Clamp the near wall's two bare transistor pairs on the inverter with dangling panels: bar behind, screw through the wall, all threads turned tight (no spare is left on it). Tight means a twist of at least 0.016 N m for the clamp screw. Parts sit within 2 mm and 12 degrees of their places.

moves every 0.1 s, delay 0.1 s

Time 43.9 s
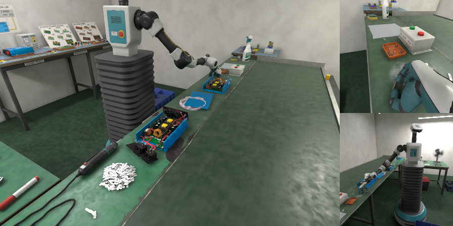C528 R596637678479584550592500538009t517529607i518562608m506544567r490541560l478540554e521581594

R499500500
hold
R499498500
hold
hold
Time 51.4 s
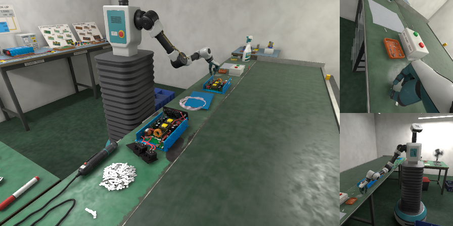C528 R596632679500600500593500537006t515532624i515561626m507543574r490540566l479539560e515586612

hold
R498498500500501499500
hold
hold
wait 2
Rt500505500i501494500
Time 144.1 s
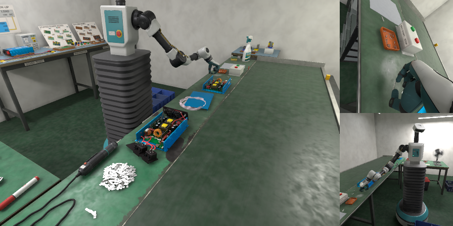C528 R596631671506599485594500535009t517529607i518563608m506544568r490542561l478540555e514583611

R500498499511500504500
R500498500511500504500
R500498500511500504500
R500498499511500504500
R500498499512500504500
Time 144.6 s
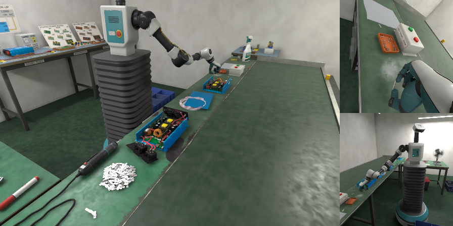C528 R596631671498600504594500535009t517529607i518563608m506544568r490542561l478540555e517580602

R500498499512500504500
R500498500511500504500
R500498500511500504500
R500498500511500504500
R500498499511500504500
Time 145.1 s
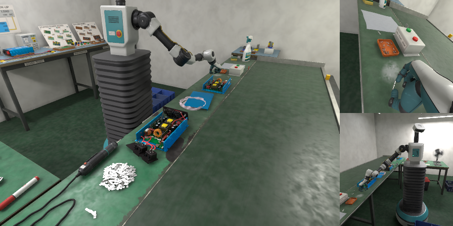C528 R596631672491597523594500535009t517529607i518563608m506544568r490542561l478540555e520576595

R500498499511500504500
R500499500511500503500
R500499500512500503500
R500498500512500504500
R500499500510500504500
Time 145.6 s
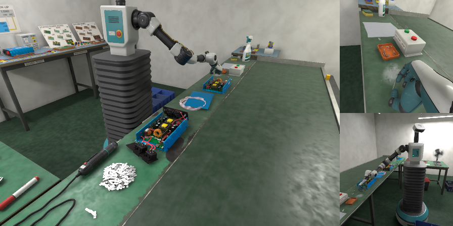C528 R597631673485590542594499535009t517529607i518563608m506544568r490542561l478540555e522573590

R499503500506500503500
R498507500503500501500
R498508501
R498508500
R499506500
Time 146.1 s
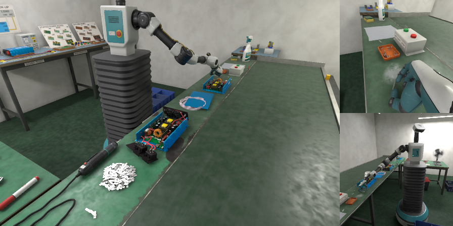C528 R597634673481584551594500535009t517529607i518563608m506544568r490542561l478540555e522573590

R499505500
R499502500
hold
hold
R498498500
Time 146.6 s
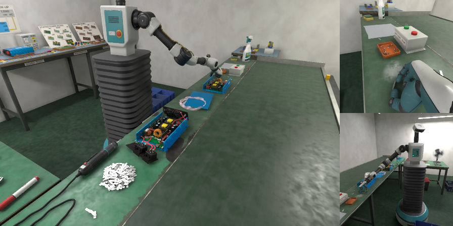C528 R597637673481584551594500535009t517529607i518563608m506544568r490542561l478540555e521574592

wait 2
R498499500
R498500500
R499500500
R499499501
R499499501
R498499500
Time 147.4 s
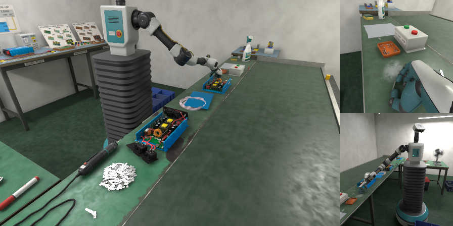C528 R597637673481584550594500535009t517529607i518563608m506544568r490542561l478540555e521575592

R498500500499501500500t500502498i500497499
hold
R499498500500500500500t500503498i501496499
Rr500500499l500501499
Rm500500499
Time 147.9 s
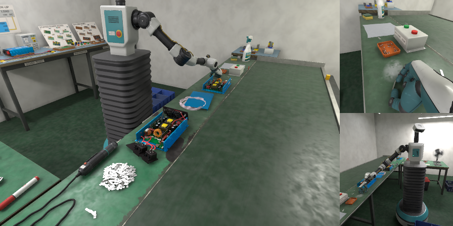C528 R597637673482585550594500535009t518530607i518563609m506544568r490542561l478540555e520575593

hold
R498498500r500500499
hold
Rt499502499i500496498
Rt500501499i500498499
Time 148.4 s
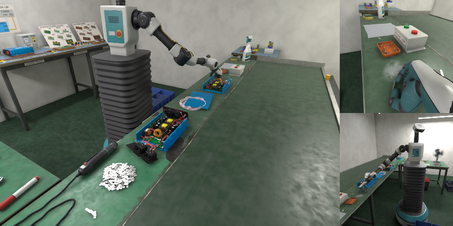C528 R597637673481585550594500535009t518530606i518563609m506544567r490542559l478541554e520575593

Rt500499500i500501500
Rt500497500i500503500
Rt500495501i500504500
Rt500498500
Ri500502500
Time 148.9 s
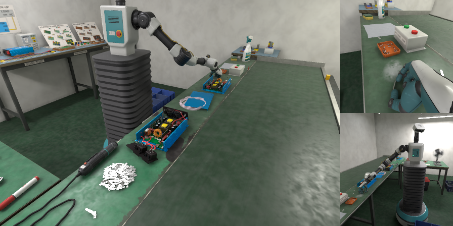C528 R597637673481585550594500535013t517527607i518565609m506544567r490542559l478541554e520575593

Ri500502500
hold
R499497500
R499495500
R498493500r500500501
R498492500m500499504r500500502l500500502
R498490501495500498500i499499499m500499505r500500503
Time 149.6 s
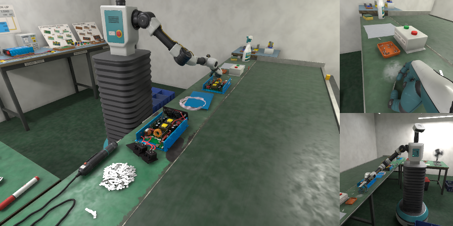C528 R597636673481584550594500535015t517527606i518568609m506544567r490542559l478541554e521574592

R497486502488500495500m500500505r500501503
R497484504483500494500m500500504r500500502l500500502
R497484504481500493500r500500502
R498484504480500493500
R498484503481501493500r500500502l500500501
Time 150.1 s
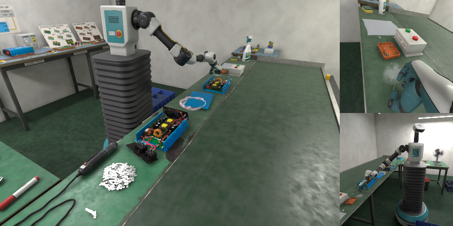C528 R596631674488594532594500535014t517527606i517568608m506543574r490542563l478541557e521575593

R498485503481500493500r500499501
R497486503481500493500r500499501
R497489503486500495500r500499501l501498502
hold
R499497500l501499501
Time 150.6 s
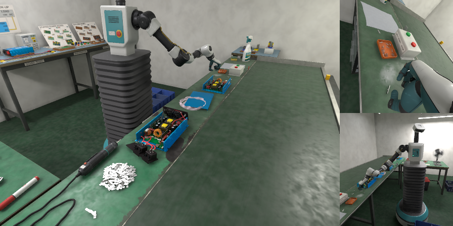C528 R596625674500600502594500534014t517527606i517568608m506543574r490541565l478540559e518579604

hold
hold
Ri500500501
Rt501496506i499505508
Rt501485515i498518516
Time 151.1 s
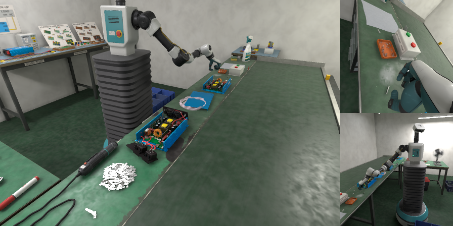C528 R596625674500600500594500534014t517527607i517568609m506543574r490540566l479539560e518579605

Rt500472517i498530514
Rt500468509i500529505
Rt498478502
Rt497490499i500507499
Rt497496499
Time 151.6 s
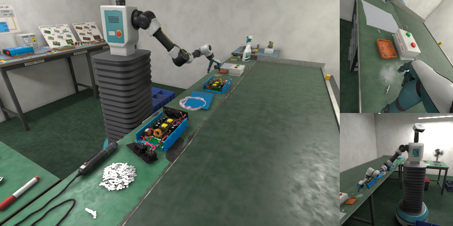C528 R596625674500600500594500534069t517490624i515604624m506543574r490540566l479539560e518579605

hold
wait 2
Rt500508501i500493502
Rt500512501i500488502
Rt500514501i500485501
Rt500512500i500488500
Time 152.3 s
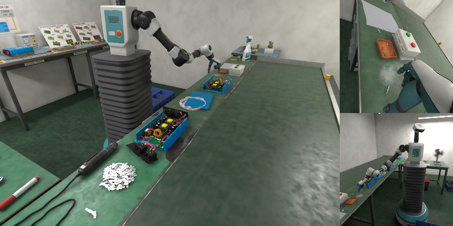C528 R596625674500600500594500534057t515498624i515595626m506543574r490540566l479539560e518579605

Rt500512500i500490500
Rt500513500i500488500
Rt500512500i500489500
Rt500510500i500489500
Rt500509500i500488500
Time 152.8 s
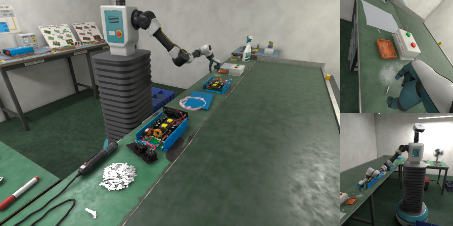C528 R596625674500600500594500534028t515517625i515577626m506543574r490540566l479539560e518579605

Rt500509500i500487500
Rt500510500i500493500
Rt500503500i500496500
Rt501504499i501493499m500500499r500500499l500500499
Rt500501500i500498500m500500501r499500500l500500499
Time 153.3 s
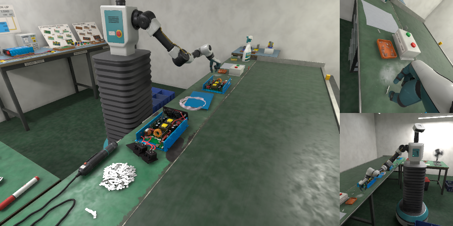C528 R596625674500600500594500534010t515529625i515564626m506543574r490540566l479539560e518579605

Rt500505499i500495499m500500499r500500499
Rt499500500i500501500m500500501r500500501l500500501
R499500499t500502500
R500505499499499500500
R500510499t500501500
R500512500500498500500
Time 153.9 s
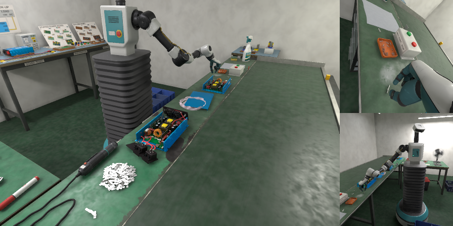C528 R596627674500600500594500535005t515532624i516561625m506543575r490540566l479539560e518580605

R500511500
R499507500
R499503500
R499501500
hold
